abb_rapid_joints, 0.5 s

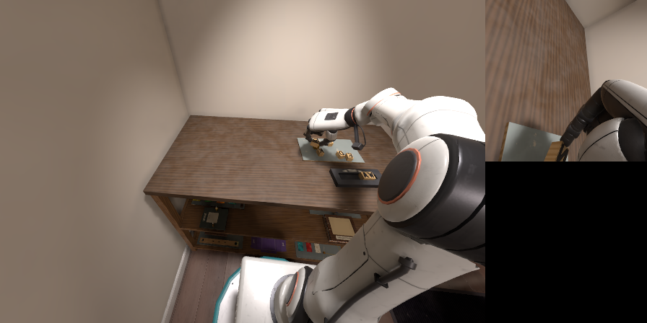R joints 23 5 103 29 66 -135, 633 -100 82, 38 -16 -91, 43 90 3, 14, tips 22 41 176, 21 91 178, 10 62 90, -14 58 81, -31 59 73. Torso joints 328. Base. Camera 21 165 546, 69 8 -72, 11 -99 0
MoveAbsJ [23.5,5.3,103.0,29.1,65.7,-135.5], vmax, fine, tool0;
g_MoveTo 14.3;
Set_thumb [21.6,41.2,176.2];
Set_index [21.4,91.3,177.9];
Set_middle [9.7,62.3,90.1];
Set_ring [-14.3,58.3,80.9];
Set_little [-30.8,58.9,73.2];
Set_torso [327.9];
Set_base [0.0,0.0,0.0];

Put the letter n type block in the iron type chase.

MoveAbsJ [28.3,-5.1,114.9,33.8,52.2,-120.7], vmax, fine, tool0;
g_MoveTo 0.0;
Set_thumb [22.5,53.5,173.5];
Set_index [23.0,79.2,174.9];
Set_middle [8.8,63.7,89.2];
Set_ring [-15.1,61.7,78.7];
Set_little [-30.3,58.9,72.7];
